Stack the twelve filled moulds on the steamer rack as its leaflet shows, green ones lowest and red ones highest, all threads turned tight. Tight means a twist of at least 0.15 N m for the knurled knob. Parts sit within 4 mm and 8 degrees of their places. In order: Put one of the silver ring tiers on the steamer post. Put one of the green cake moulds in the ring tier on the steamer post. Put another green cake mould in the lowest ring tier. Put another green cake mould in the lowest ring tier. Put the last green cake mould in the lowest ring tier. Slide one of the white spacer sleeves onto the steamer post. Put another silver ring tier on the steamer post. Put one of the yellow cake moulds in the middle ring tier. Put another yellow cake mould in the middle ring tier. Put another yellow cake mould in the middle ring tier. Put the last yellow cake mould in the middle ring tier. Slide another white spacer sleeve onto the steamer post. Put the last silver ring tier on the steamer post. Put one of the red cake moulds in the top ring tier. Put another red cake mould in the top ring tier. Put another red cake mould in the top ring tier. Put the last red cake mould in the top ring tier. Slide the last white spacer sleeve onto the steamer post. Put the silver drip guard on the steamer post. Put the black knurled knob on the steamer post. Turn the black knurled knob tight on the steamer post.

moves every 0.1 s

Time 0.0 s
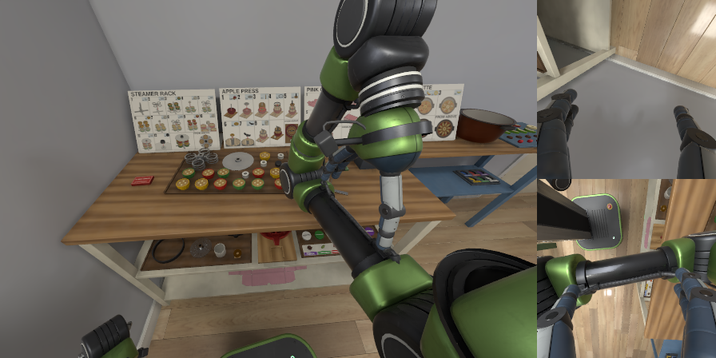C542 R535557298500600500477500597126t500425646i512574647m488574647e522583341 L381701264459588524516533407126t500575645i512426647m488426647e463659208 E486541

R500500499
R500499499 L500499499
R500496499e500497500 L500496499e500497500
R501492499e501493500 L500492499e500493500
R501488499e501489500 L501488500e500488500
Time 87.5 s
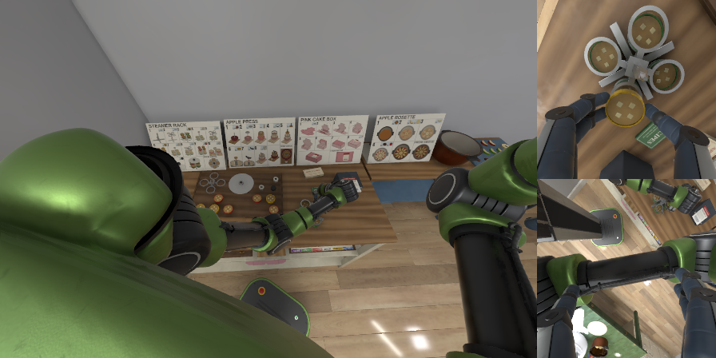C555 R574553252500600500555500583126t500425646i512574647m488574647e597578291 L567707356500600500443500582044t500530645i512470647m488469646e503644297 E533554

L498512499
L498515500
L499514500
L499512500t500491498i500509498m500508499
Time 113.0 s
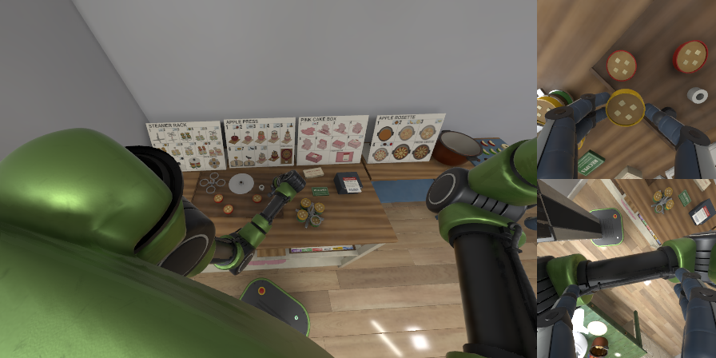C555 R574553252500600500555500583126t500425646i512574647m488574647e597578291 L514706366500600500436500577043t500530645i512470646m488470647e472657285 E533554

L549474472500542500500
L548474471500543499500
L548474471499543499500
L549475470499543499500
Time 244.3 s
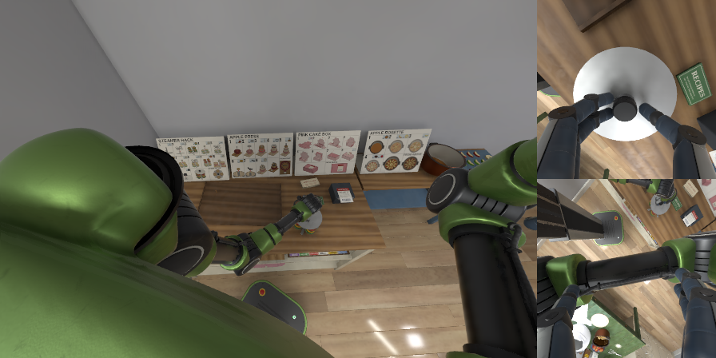C555 R574553252500600500555500583126t500425646i512574647m488574647e597578290 L555727352501600500558500582036t500527644i512473646m488474646e477656285 E533554

Lt500503501m500496501
hold
L499496499t500509500i500492500m500493500
L499491499t500515500i500486500m500487500
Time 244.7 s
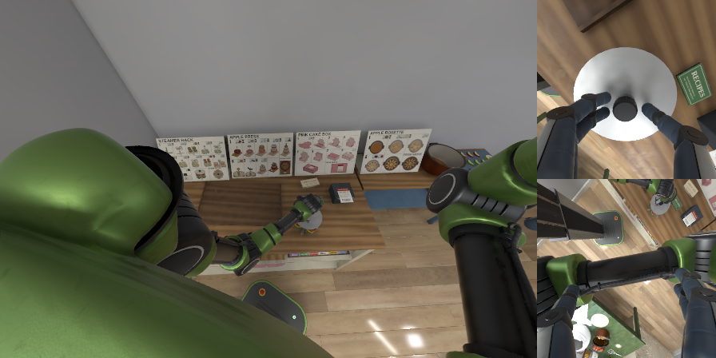C555 R574553252500600500555500583126t500425646i512574647m488574647e597578291 L555727352501600500558500582045t500531645i512470647m488469647e477656285 E533554

L499480498
L498468498500500501500
L492459493500497501500
L483458485500494501500
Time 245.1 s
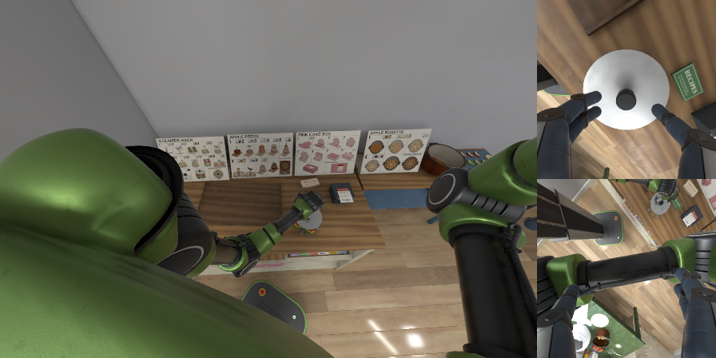C555 R574553252500600500555500583126t500425646i512574647m488574647e597578290 L554718351500600500557500582069t500544645i512458647m488458647e476657283 E533554

L473463476500489501500
L465470469500486500500
L461477466500484500500
L460481465500484500500
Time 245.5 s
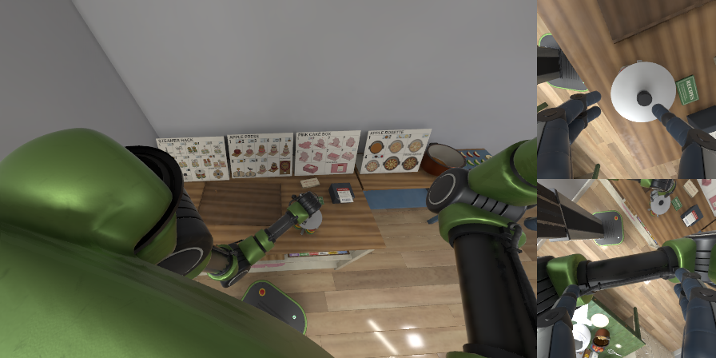C555 R574553252500600500555500583126t500425646i512574647m488574647e597578291 L544708343500600500546499589070t500544645i512458647m488457647e467659276 E533554

L465485469499485501500
L473489476499489501500
L483493485499493501500
L490496492
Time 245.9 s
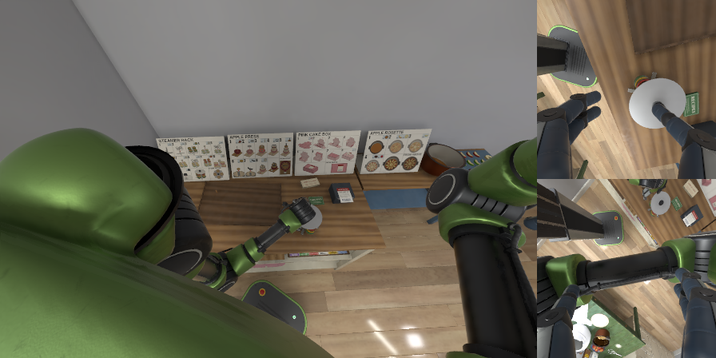C555 R574553252500600500555500583126t500425646i512574647m488574647e598578291 L535704335500600500533500594070t500544645i512458647m488457647e459659270 E533554

L496498497500498500500
hold
hold
hold
